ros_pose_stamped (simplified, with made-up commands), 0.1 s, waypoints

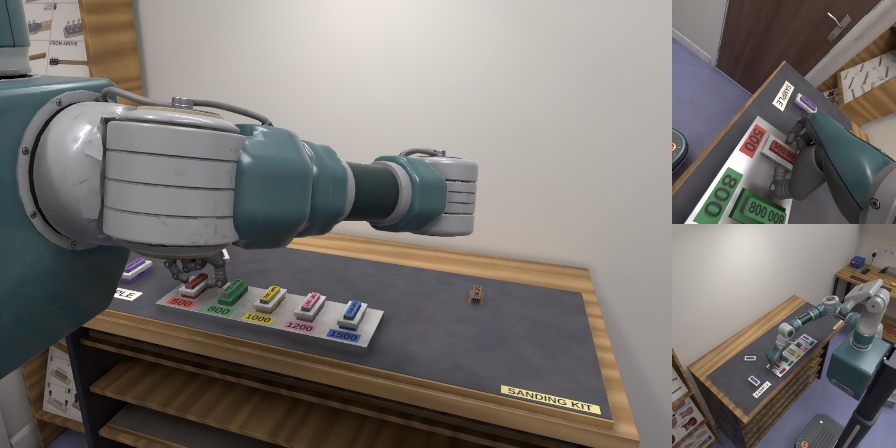R 425 82 34, 0 0 -100, 0 100 0, 23, tips 17 21 107, 17 72 108, 6 45 63, -10 41 57, -22 41 51. Base. Camera -244 -396 456, 89 29 -36, 32 -95 1
pose: {position: {x: 0.4251, y: 0.0824, z: 0.0343}, orientation: {x: 0.002, y: -1.000, z: -0.001, w: 0.000}}
gripper: {position: 0.0227}
thumb: {thumb_x: 0.0168, thumb_y: 0.0206, thumb_z: 0.1070}
index: {index_x: 0.0166, index_y: 0.0717, index_z: 0.1081}
middle: {middle_x: 0.0064, middle_y: 0.0450, middle_z: 0.0632}
ring: {ring_x: -0.0097, ring_y: 0.0411, ring_z: 0.0567}
little: {little_x: -0.0218, little_y: 0.0414, little_z: 0.0512}
base: {forward: 0.0000, left: 0.0000, turn_left: 0.000}

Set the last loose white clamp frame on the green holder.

pose: {position: {x: 0.4270, y: 0.0833, z: 0.0581}, orientation: {x: -0.005, y: -1.000, z: -0.001, w: -0.001}}
gripper: {position: 0.0271}
thumb: {thumb_x: 0.0165, thumb_y: 0.0171, thumb_z: 0.1069}
index: {index_x: 0.0162, index_y: 0.0760, index_z: 0.1081}
middle: {middle_x: 0.0063, middle_y: 0.0440, middle_z: 0.0712}
ring: {ring_x: -0.0097, ring_y: 0.0403, ring_z: 0.0623}
little: {little_x: -0.0208, little_y: 0.0394, little_z: 0.0572}
base: {forward: 0.0000, left: 0.0005, turn_left: 0.000}
